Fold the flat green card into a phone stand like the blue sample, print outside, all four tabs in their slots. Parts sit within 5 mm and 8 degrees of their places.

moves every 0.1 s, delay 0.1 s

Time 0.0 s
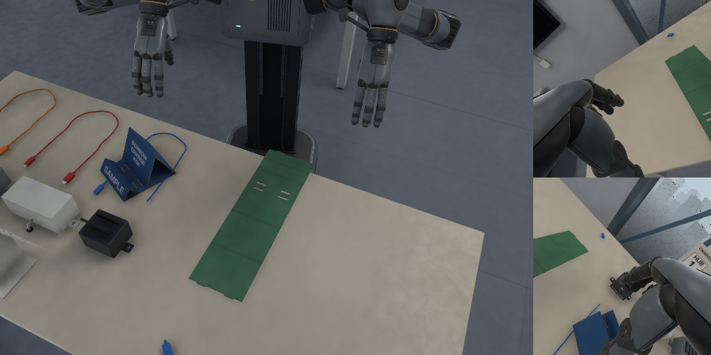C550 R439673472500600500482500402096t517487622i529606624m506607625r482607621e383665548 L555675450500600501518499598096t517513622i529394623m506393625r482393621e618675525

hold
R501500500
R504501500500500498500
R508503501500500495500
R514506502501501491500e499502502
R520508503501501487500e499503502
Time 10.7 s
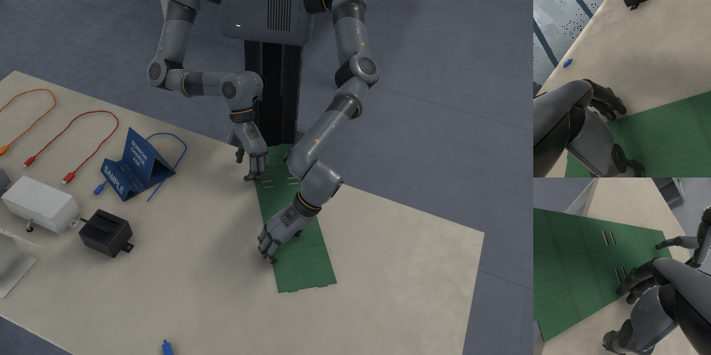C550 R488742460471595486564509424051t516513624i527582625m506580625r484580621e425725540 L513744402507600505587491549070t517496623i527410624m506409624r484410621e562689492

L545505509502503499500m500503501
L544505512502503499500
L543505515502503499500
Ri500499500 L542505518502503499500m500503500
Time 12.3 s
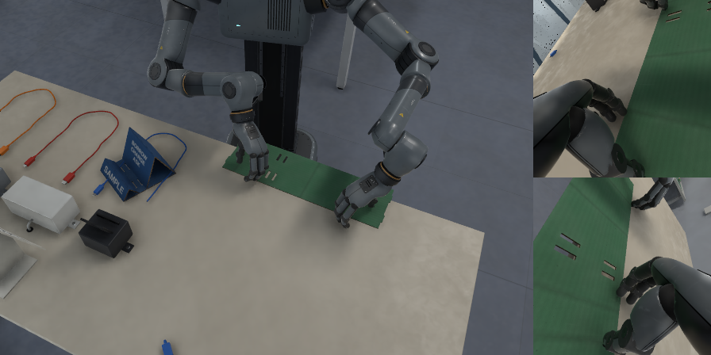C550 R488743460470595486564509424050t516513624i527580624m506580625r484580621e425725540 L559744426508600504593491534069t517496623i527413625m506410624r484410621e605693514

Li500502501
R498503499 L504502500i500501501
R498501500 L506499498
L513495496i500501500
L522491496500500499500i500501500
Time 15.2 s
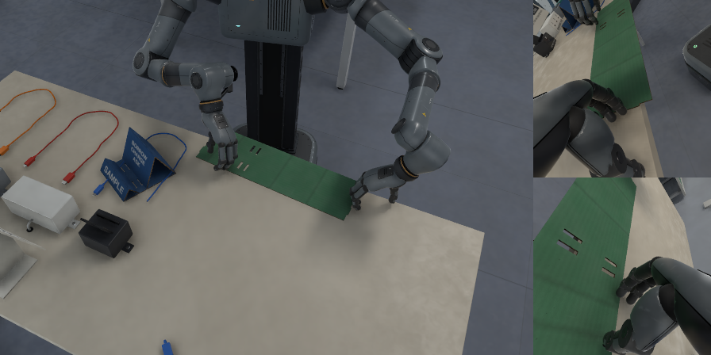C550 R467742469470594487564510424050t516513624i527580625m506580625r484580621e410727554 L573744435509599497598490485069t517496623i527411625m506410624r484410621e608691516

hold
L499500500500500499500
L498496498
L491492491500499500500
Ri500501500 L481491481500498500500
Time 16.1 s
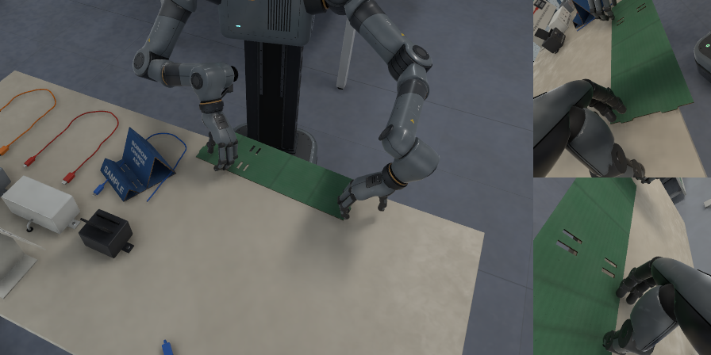C550 R467742469470594487564510424050t516513624i526579625m506580625r484580621e410727554 L562740424510599498599490489071t517496623i528409625m506410625r484410621e596690505

L482507484i500501500
L493510494
L502509503
L506506509
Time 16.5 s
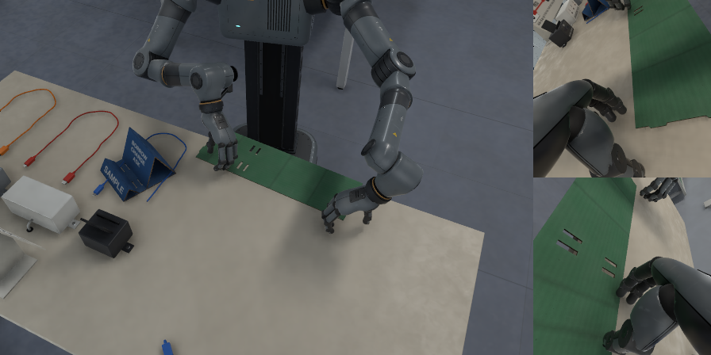C550 R467742469470594487564510424050t516513624i527579624m506580625r484580621e410727554 L553743417510599498599490491070t517496623i528410625m506410624r484410621e585690499

L508502513e520502511
Ri500502501 L509502515
L508502513
L506502510
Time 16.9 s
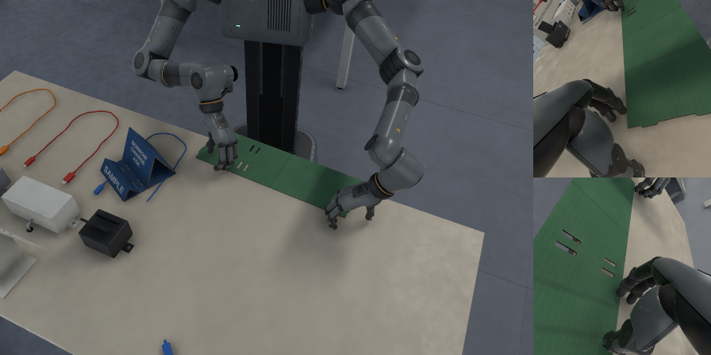C550 R467742469470594487564510424050t516513624i527580625m506580625r484580621e410727554 L556744422510599497599490491070t517496623i528410625m506410624r484410621e593691503

Ri500502500 L504502506
hold
Li500501500
hold
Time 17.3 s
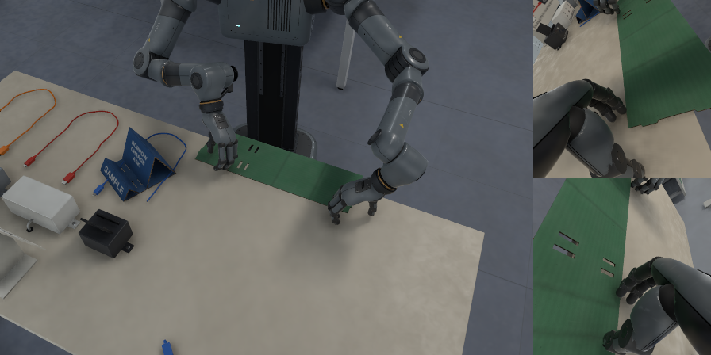C550 R467742469470594487564510424050t516513624i527580625m506580625r484580621e410727554 L558744424509600497599490491070t517496623i528410625m506410624r484410621e596692506

Lt500499500i500502500m500501500
R500500500 L500498500500500501500t500493500i499507500m500506500r501506500
R500497500 L501493499500501503500t500488500i499512500m500512500r501512500
R500493501501499499500 L503487502500503507500t500488500i499513500m500512500r501512500
R500491503502496497500i500499500 L505484508500504512500t500489500i499512500m500512500r501512500
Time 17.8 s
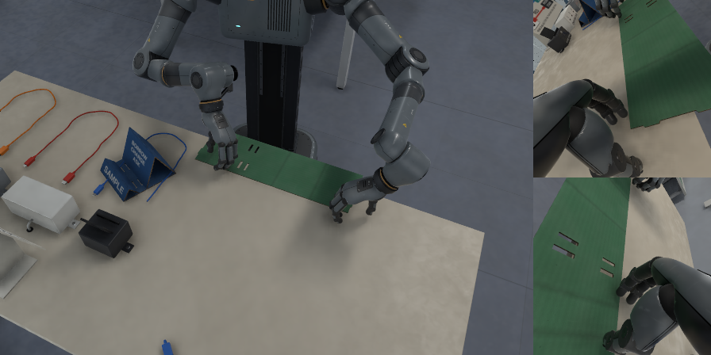C550 R467741469470595487564510424051t516513624i527581625m506580625r484580621e410727554 L558742424506600497599494490053t517488624i527419625m506418625r484418621e596692506

R501493506504492495500 L508487514500504515500t500491500i500505500m500505500r500505500
R502497509505488492500 L511491519499505516500t500498500i500505500m500505500r500505500
R501500510506486491500 L512494522499505517500t500498500m500503500r500503500
R501501510507486490500 L512495522500505517500t500498500i500502500m500501500
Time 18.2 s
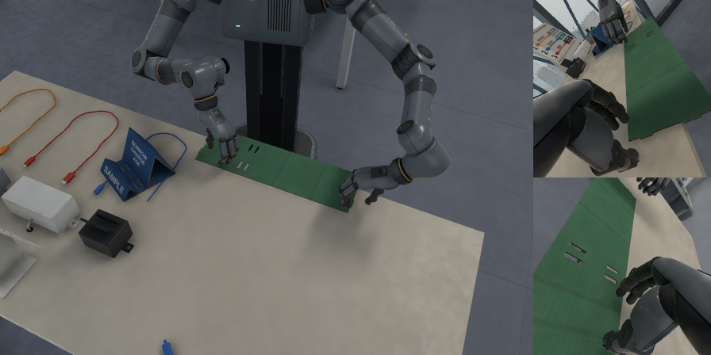C550 R468740472480598490575508435051t516513624i527580625m506580625r484580621e409726555 L561737431483598496597516483036t517480624i526428625m506427625r485427621e602693511

R501502510507486490500 L512497522500505517500t501488498i500506499m500503499
R501503510507486491500 L512498522500505517500t500498500i500501500m500501500
R501504508506488492500 L512499522500505517500t500492498i500505499m500504499
R501506506504492494500 L512500521500505517500t499505501i500497501m500500501
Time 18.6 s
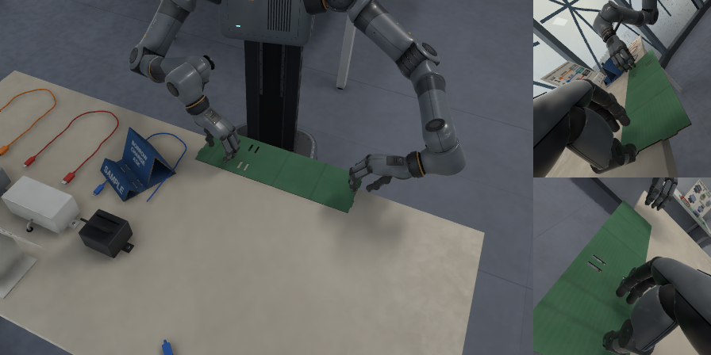C550 R469740477496600498588503453051t516513624i527580625m506580625r484580621e407726557 L565735441458591497589540476027t517474623i525432624m506429624r485428621e608697519

R501508504503495496500 L511502520500505516500t500504501e504507509
R501510502 L510502519500505515500
R500510500 L508501515500504513500i500499500m500499500
R500507500 L505501511500503509500
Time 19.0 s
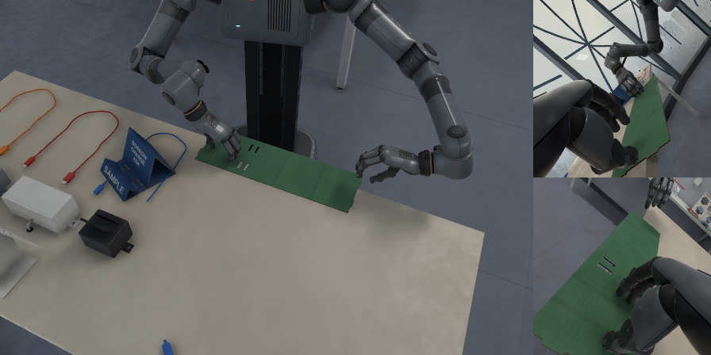C550 R470744479501600501591500459051t516513624i527580625m506580625r484580621e407726559 L569735450438578500575559470031t517477624i526429625m506429625r485428621e610700524

R500507500 L502501506501502505500
R499507500t501501500
hold
hold
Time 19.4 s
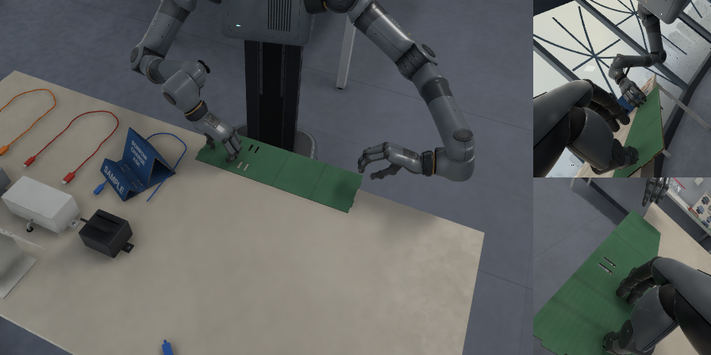C550 R470744479500600501591500459051t516513624i527580625m506580624r484580621e407726558 L570735452432574502570565469032t517477624i526429625m506429625r485428621e610702525

hold
Rt501502500i500499499
hold
L500501499
R499507500
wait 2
R499508500t502503500 L498512500501500501500
Ri500501501 L497524501501500503500
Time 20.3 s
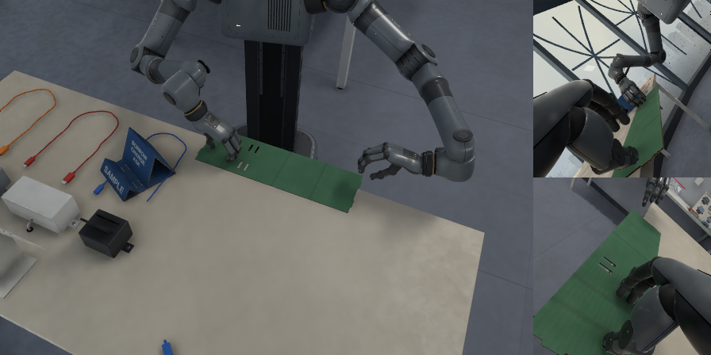C550 R470744479500600501591500459051t516513623i527579624m506580624r484580621e407726558 L570735452433574502570564469032t517477624i526429625m506429625r485428621e610702525

R499509500 L494529502502500504500
Rm500499501 L492527503502500503500
R499510500 L488518505500500500500
L485508506498500497500
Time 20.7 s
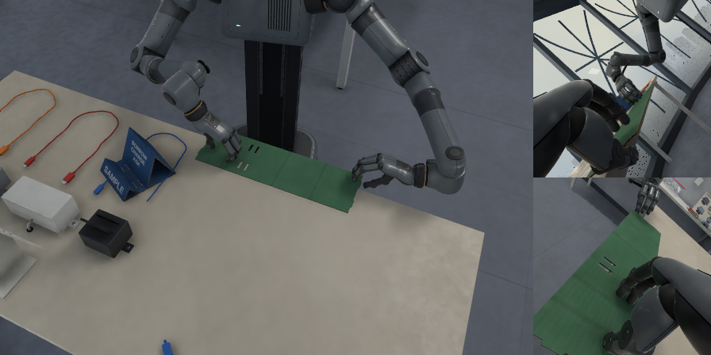C550 R470744479500600501591500459051t517512623i527580625m506580624r484580621e407726558 L567747454429570504567569470032t517477624i526429625m506429625r485428621e606707524

Rt502504501 L487501505497500493500e511497512
L490498503495500489500
Rt502505501 L492495502494500486500
L493492502493500484500
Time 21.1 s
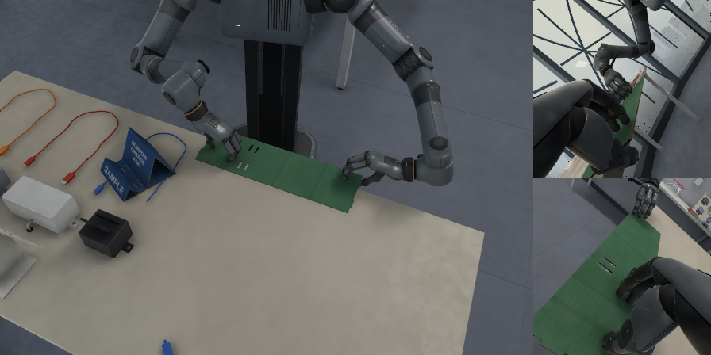C550 R470744479500600501591500459051t517512624i527580625m506580625r484580621e407726558 L563747456437577500573560467032t517477624i526429625m506429625r485428621e609707529

L494488501492500483500
Rt502505500 L494487501492500483500
L494487501492500483500t500498499
Rm500501501 L493487502493500483500t500497499
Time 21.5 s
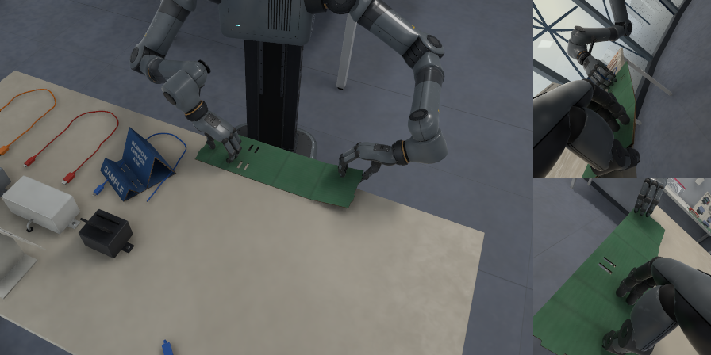C550 R470744478500600501591501459051t517512624i527580625m506580625r484580621e407726558 L561742457461591489586532461035t517480624i526429625m506429625r485428621e616700534

Rt502506499m500501500 L492488502493500483500t499496499e511477503
L491489503492500483500t499495499
L490489503492500483500t499494499
Ri500499500 L489490503492500483500
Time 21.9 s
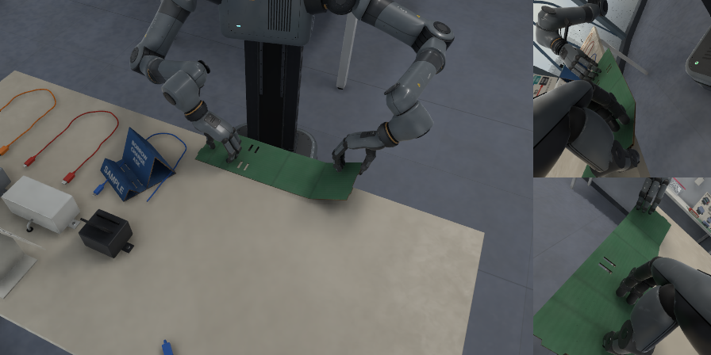C550 R470744479500600501591500459051t517513623i527581625m506580624r484580621e407726558 L559737458485596478591505459035t517481624i526429625m506429625r485428621e620691535

Rt502506500 L489490503492500483500t500495500i500502500m500501500r500505500
L487491504492500483500t501492499i500504499m500502499r501506500
L484491505493500483500t501490499i500506499m500503499
Rt502507500i500499499 L481490507493500485500t501491498i500504499
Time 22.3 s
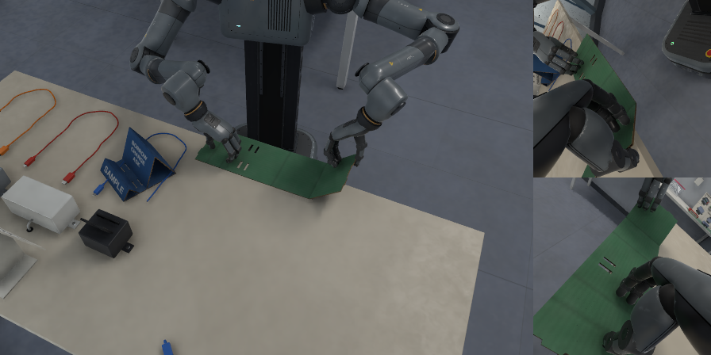C550 R470744479500600501591500459051t517513623i527581625m506580624r484580621e407726558 L555732460510594467589476460032t517479624i526431624m506430624r486433621e622684534

L477490509496500491500t500499500i500497500m500498500r500495500
L473490511500500499500
Rm500500501 L472491511504500507500t500502501i500496501m500498501
L475493510506500513500
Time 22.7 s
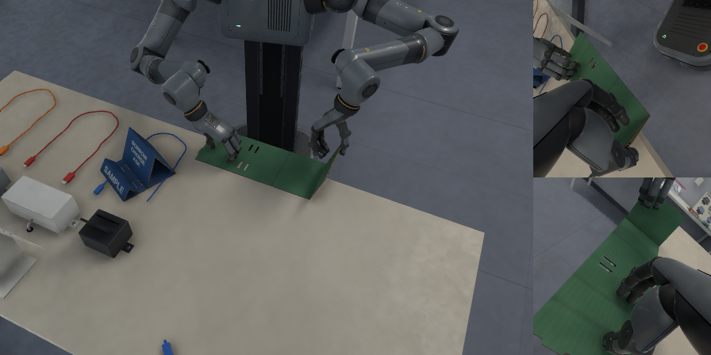C550 R470744479500600501591500459051t517513623i527579624m506581624r484580621e407726558 L545727464518591463586467461033t517479623i526430624m506429624r485430621e619683529

Ri500500501 L479496508507501516500
L484498506508500517500
L487499504508500517500t500497500
Rt502507501 L489500503508500517500t500496500
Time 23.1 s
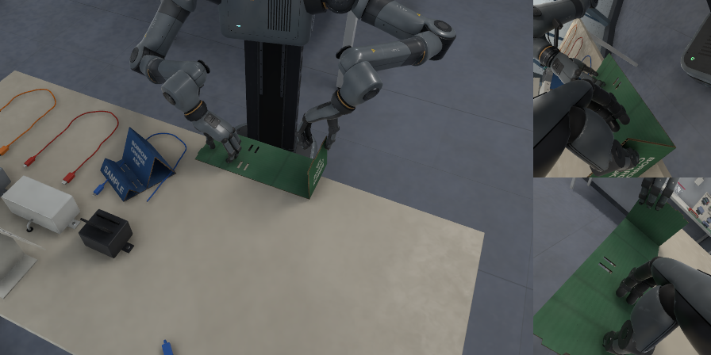C550 R470744479500600501591500459051t517513623i527580625m506581624r484580621e407726558 L536725468496596473591492459035t516480624i526429625m506429625r485429621e619687530

L490501502509500517500
Rm500499501 L491502502509500517500t501496499
Rt502507500 L492504502508500517500t501496499
L493505502508500517500
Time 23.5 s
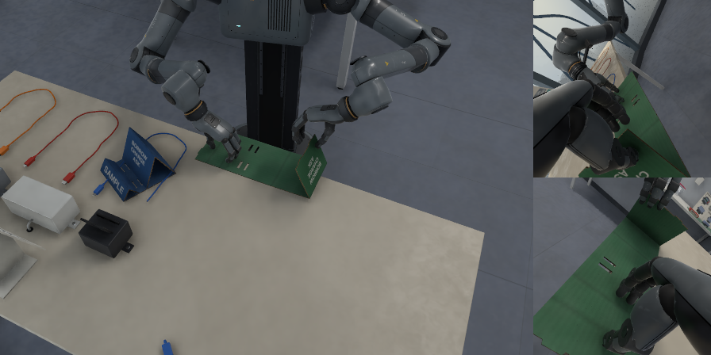C550 R470744479500600501591501459050t517513624i527580625m506580625r484580621e407726558 L531725471471594485589521460032t516478624i526429625m506429625r485429621e618694533

L493505501508500517500
Rt502507499 L494506501508500517500e493520507
L495507501508501517500e492520507
L496508500508501517500e490522506
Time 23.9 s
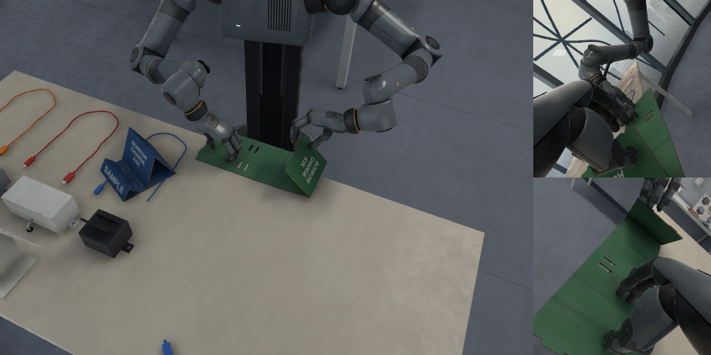C550 R470744479500600501591500459050t517513624i527580625m506580625r484580621e407726558 L527726472447585495580548464031t517477623i526429625m506429625r485429621e616703537

L496510500508500517500t501499500
L499512499508500516500
L507515495507500514500
Rm500499500 L513517492505500511500
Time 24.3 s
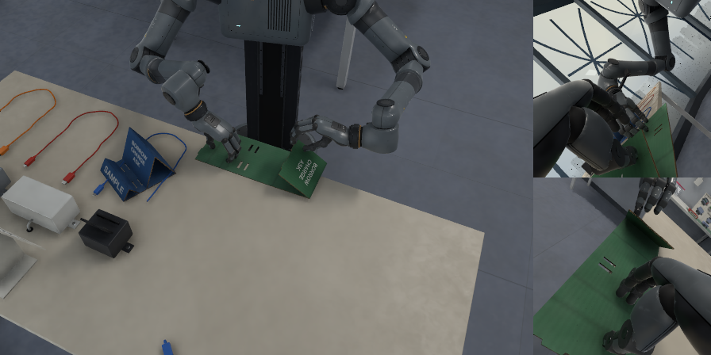C550 R470744479500600500591500459050t517513624i527580625m506580625r484580621e407726558 L526730473428569504565570470031t517476623i526429625m506429625r485429621e611713539

L516516491504500507500t501501500
L515513491503500504500
Rm500499500 L509508494t500504501
hold
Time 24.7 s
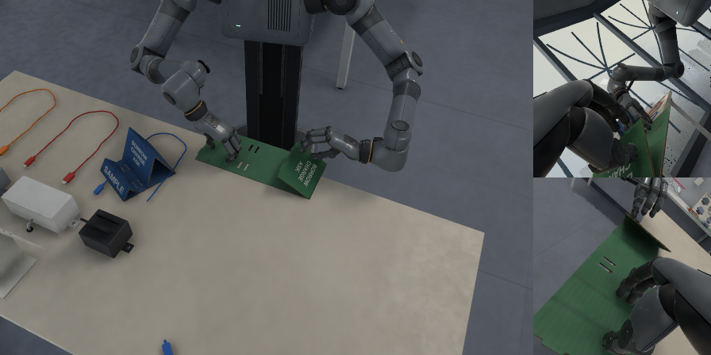C550 R470744479500600501591500459050t517513624i527580625m506580625r484580621e407726558 L533735470421561507557578474028t518473623i526429625m506429625r485429621e607718539

Rt502508499 Lt499506501
Lt499506501
L501502498t499508501i500498500m500498500r500498500
Rt502508500i500500499 L507502495501500501500t499515500i501493500m500493500r499493500
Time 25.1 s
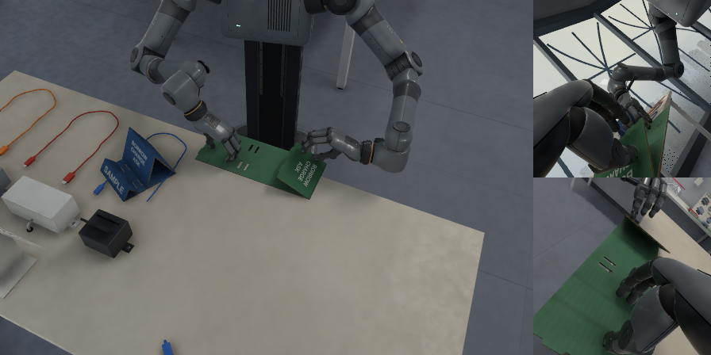C550 R470744479500600501591500459051t517513623i527580625m506581624r484580621e407726558 L533735470421561507557578474030t517475623i526429625m506429625r485429621e607718539

L514503491t500521500i501489500m500488500r499488500
L520507489t500520499e500496493
Rm500498500 L521512489t501516499e499496492
Ri500500501 L513518492501500500500i500498500e496501494
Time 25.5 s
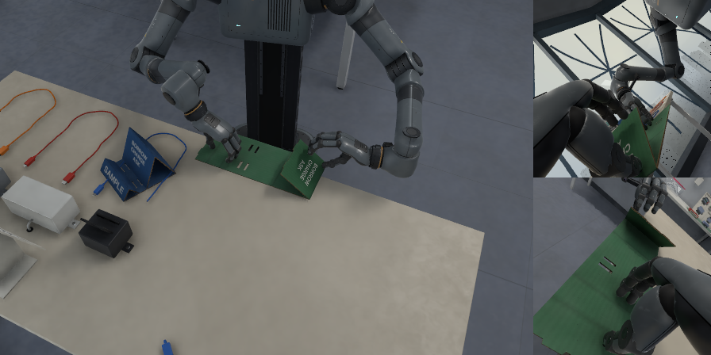C550 R470744479500600501591500459050t517513623i527580624m506581624r484580621e407726558 L540737466420560508557578474059t516493623i527418625m506418625r484417621e607717538

L503518496t500498500e495504497
L494515501t500492501e496504501
L488510504499500499500t500491501
Rm500498501 L487503505498500496500
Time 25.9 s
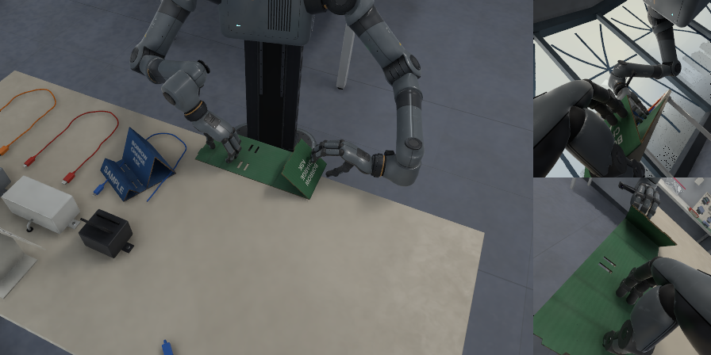C550 R470744479500600501591500459050t517513623i527580625m506580624r484580621e407726558 L540743466420559508556579475061t517494623i527417625m506417625r484417621e605718536

L488496504497500493500t500497500
L490486503495500489500
L491479503493500485500m500501500r500502500
L489477504493500483500t500495500i500503500m500502500r501506500
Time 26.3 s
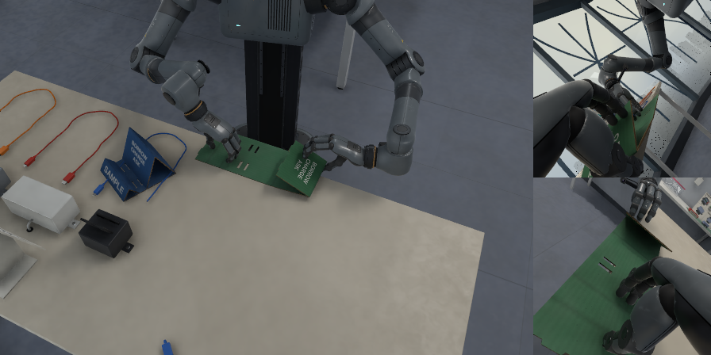C550 R470744479500600501591500459050t517513624i527580625m506579625r484580621e407726558 L536740468429570504566569470058t517491624i527417625m506417625r484417621e608716538

Rt502509500 L485479505493500484500t500491500i500505500m500503500
L480481507492500484500e514477496
Ri500501499m500500501 L477483509492500484500m500502500r500503500e512475493
L473487511493500484500t500496500i500501500
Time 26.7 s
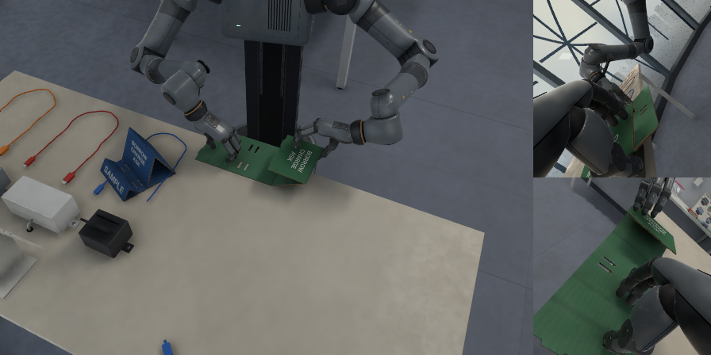C550 R470744479500600501591500459049t517514624i527579625m506579625r484580621e407726558 L530731471449586495581546463052t517488624i527420625m506419625r485422621e614707538

L471492512493500484500t501498500
Ri500500501m500501500 L470497512492500484500i500499500
Ri500500501 L470501512492500484500t500501500m500499500
L472505511493499484500
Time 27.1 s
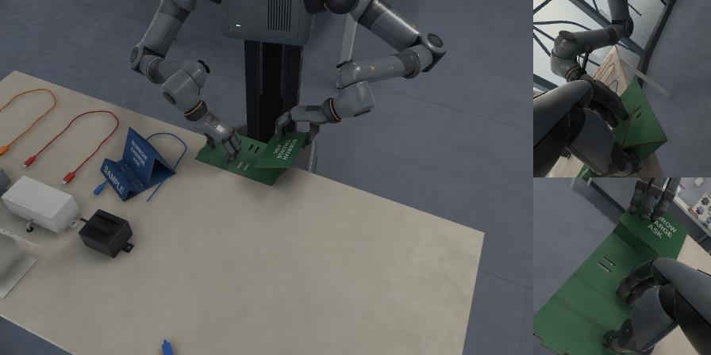C550 R470744479500600501591500459049t517514624i527580625m506580625r484580621e407726558 L519728476471595485589520459050t517487624i526421625m506420625r485424621e616698532

L475508510493499485500t500501500i500499500
Rt501507500 L479508508494500488500i500499500
L484507506495500490500
Rt501506499 L488507504496500492500
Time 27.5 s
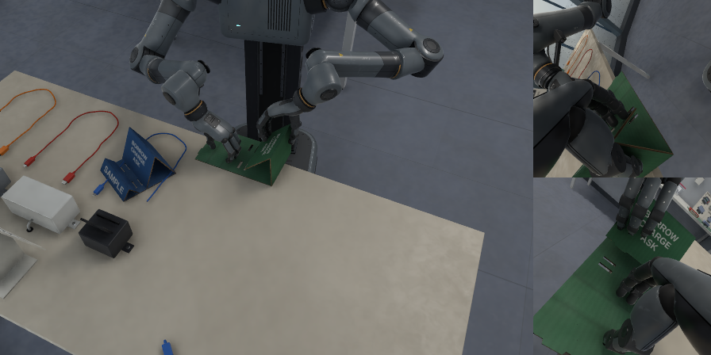C550 R470744479500600501591501459049t517515624i527580625m506580625r484580621e407726558 L510731480492597475591497459055t516491624i527419625m506419625r485424621e611696523

L491507502498500495500
Rt501505499 L495505500499500498500
hold
Rt501505500i500499499
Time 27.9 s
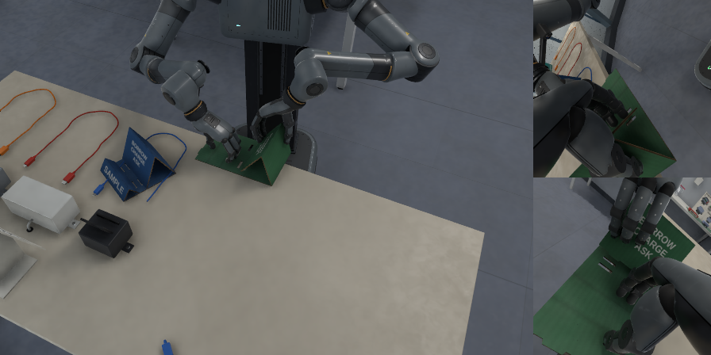C550 R470744479500600501591500459049t517514623i527580625m506580624r484580621e407726558 L507733481499596472591489459056t516491623i527418625m506419625r485424621e608697519

Lt501498500
hold
L499504499
Ri500501501 L498506500
Rt501505501 L498507500
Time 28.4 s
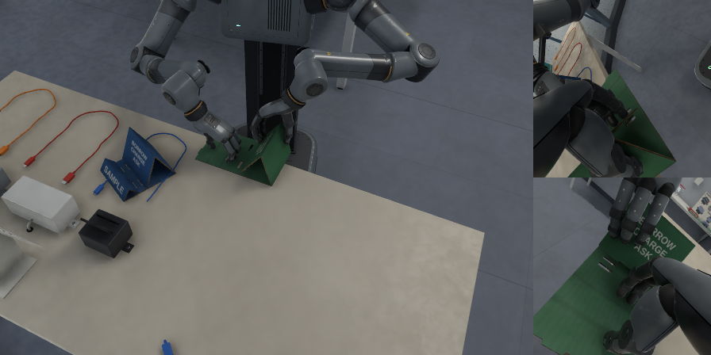C550 R470744479500600501591500459049t517514623i527579624m506580624r484580621e407726558 L507733481498596472591489459056t517492623i527418625m506419625r485424621e608697519

L498507499
L498506499501501500500
Rt501504500 L499506499
L500506499
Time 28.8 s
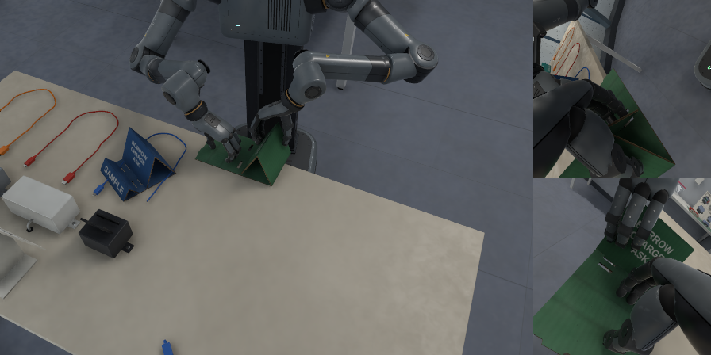C550 R470744479499600501591501459049t517515624i527580625m506580624r484580621e407726558 L506735482498596472590490459057t517492623i527418625m506419625r485424621e607698519

L501505498
L501504498
Rt501503500 L501503498i500501500
Rm500500501 L500502498
L500501498
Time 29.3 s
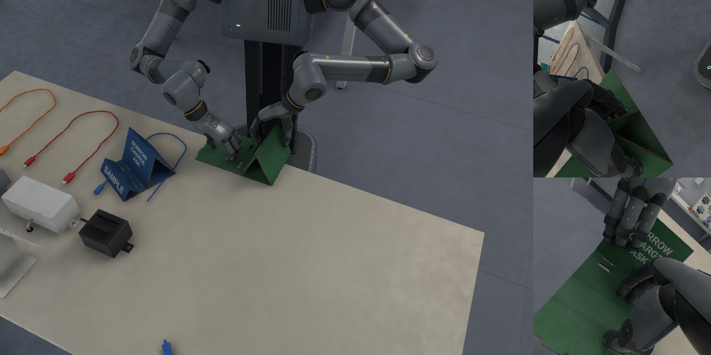C550 R470744479500600501591501459049t517514624i527580625m506580624r484580621e407726558 L506736482498596472590490458057t517492623i527418625m506419625r485424621e607698519

hold
Rt501503500 L500501499
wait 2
R499503500500500498500t500505500i500497500m500497500r500497500 L500499499i500501500
R498496501499500497500t500509500i499491500m500492500r501492500 L500497499t500499500
R497486504496501496500t500512500i499488500m500488500r501488500 L500494499t500501500i500499500r500499500
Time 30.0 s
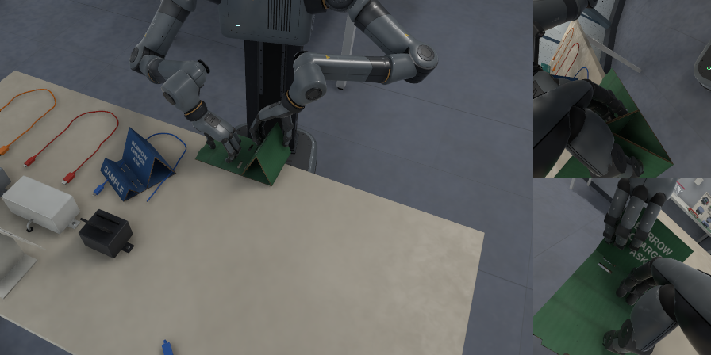C550 R470744479500600501591500459049t517515624i527580625m506580625r484580621e407726558 L506736482498596473590490458057t517491623i527417625m506419625r485424621e607698519

R496479509493502494500t500507499i500495499m500497499r501493500 L499492499t500502500m500498500r500498500
R493483515491502491500t502522494i499488497m500493498r501494500 L497493494503499500500t500503500i500498500m500497500r500497500
R490490518490502489500t500502500i500497500m500497500 L495495485507499499500t500501500i500497500m500495500r499492500
R489494519489502488500t500505499i500495500m500497500 L492498477511499499500r499491500
